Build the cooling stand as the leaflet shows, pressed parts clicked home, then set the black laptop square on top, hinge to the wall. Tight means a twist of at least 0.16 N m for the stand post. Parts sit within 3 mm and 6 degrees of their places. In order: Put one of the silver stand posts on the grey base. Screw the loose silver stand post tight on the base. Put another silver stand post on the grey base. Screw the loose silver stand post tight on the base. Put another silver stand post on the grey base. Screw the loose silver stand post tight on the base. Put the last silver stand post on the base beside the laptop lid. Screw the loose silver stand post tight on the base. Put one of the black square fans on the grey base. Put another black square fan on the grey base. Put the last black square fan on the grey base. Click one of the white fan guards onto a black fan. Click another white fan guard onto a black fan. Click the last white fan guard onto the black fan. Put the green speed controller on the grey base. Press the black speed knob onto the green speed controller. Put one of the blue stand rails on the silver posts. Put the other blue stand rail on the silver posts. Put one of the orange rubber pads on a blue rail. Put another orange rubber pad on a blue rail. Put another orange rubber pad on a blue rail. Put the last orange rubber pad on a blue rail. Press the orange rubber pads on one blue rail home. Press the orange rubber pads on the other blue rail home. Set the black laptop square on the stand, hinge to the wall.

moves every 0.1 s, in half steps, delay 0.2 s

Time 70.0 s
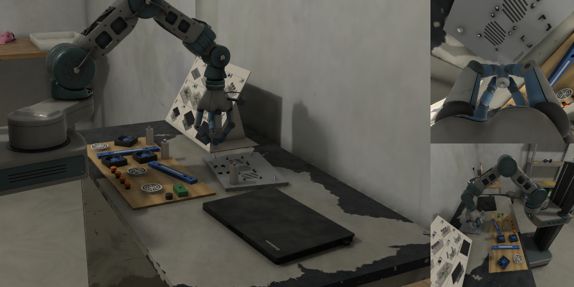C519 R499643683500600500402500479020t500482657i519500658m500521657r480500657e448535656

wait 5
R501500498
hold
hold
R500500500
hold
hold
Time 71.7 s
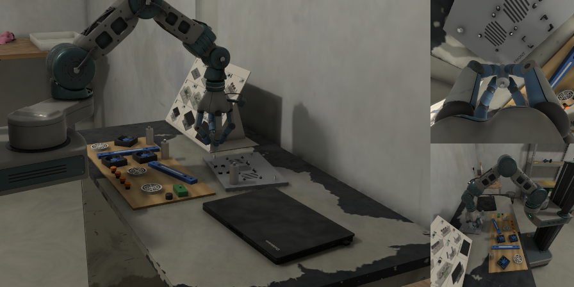C519 R499645682500600500402500479020t500482657i519500658m500521657r480500657e448536656

R500512500
R500512500
R500510500
R500510500
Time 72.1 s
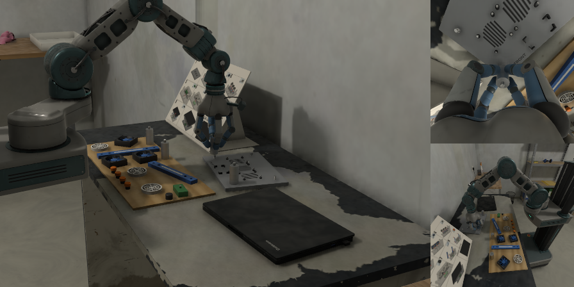C519 R499647682500600500402500479020t500482657i519500658m500521657r480500657e448538657

R500512500
R500512500
R498512499
R500500500
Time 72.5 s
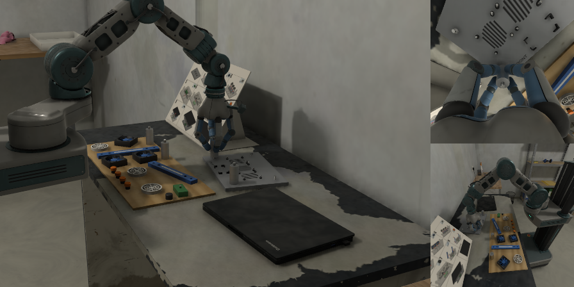C519 R499650682500600500402500480020t500482657i519500658m500521657r481500657e449539657

hold
hold
hold
hold
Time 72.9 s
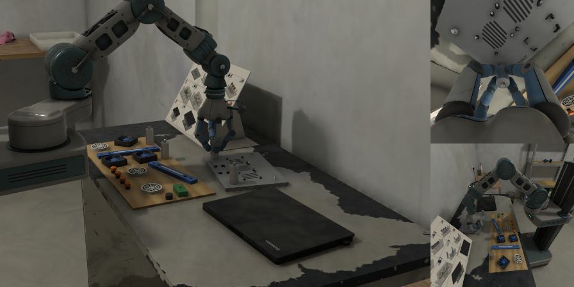C519 R499650682500600500402500479020t500482657i519500657m500521657r480500657e449539657

hold
R498500499500506500500
R497500501500518500500
R497500501500550500500
R500500500500584500500
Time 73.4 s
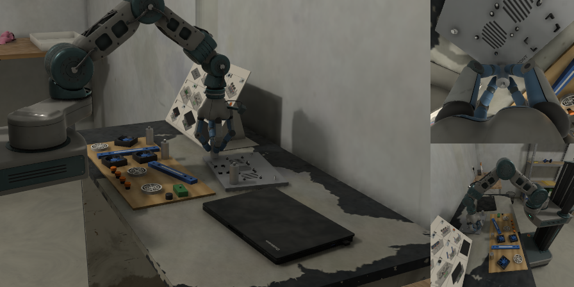C519 R499650682500600500402500483020t500482657i519500658m500521657r480500657e449539657

R499500502500604500500
R499500502500608500500
R499500502500608500500
R499500502500608500500e491512503
